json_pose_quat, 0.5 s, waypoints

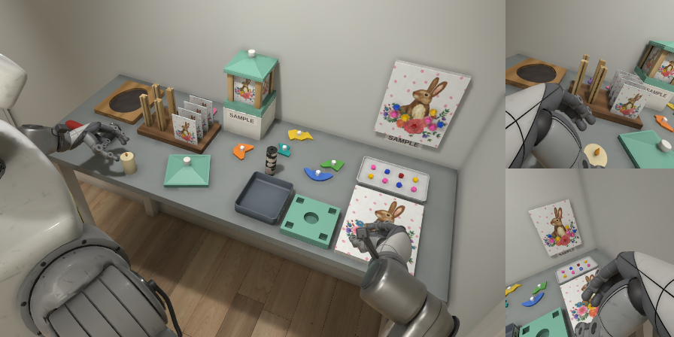R 572 -327 209, 26 70 -67, 94 -34 0, 30, tips 15 27 134, 25 74 135, 6 74 135, -11 74 131. L 408 394 92, 52 -60 -61, -75 -66 0, 58, tips 12 -13 134, 26 -88 135, 7 -88 135, -11 -43 71. Base. Camera 38 -484 892, 52 48 -71, 69 -72 3
{"right": {"position": [0.572, -0.327, 0.209], "rotation": [0.232, -0.749, -0.525, -0.333], "gripper": 0.030, "thumb": [0.015, 0.027, 0.134], "index": [0.025, 0.074, 0.135], "middle": [0.006, 0.074, 0.135], "ring": [-0.011, 0.074, 0.131]}, "left": {"position": [0.408, 0.394, 0.092], "rotation": [0.183, 0.817, -0.372, 0.402], "gripper": 0.058, "thumb": [0.012, -0.013, 0.134], "index": [0.026, -0.088, 0.135], "middle": [0.007, -0.088, 0.135], "ring": [-0.011, -0.043, 0.071]}, "base": [0.000, 0.000, 0.000]}

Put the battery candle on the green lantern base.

{"right": {"position": [0.571, -0.327, 0.209], "thumb": [0.014, 0.027, 0.134], "index": [0.025, 0.073, 0.135]}, "left": {"position": [0.414, 0.385, 0.048], "rotation": [0.182, 0.819, -0.372, 0.396], "thumb": [0.012, -0.014, 0.134], "middle": [0.006, -0.088, 0.135], "ring": [-0.010, -0.044, 0.071]}}
